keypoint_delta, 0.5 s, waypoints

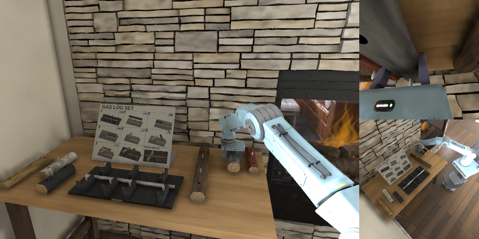R 223 573 1060, 3 98 20, -99 0 15, 55. Base. Camera 615, -1 33 94, 100 2 0

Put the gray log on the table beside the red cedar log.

R510516531489500502508499501 B500500500
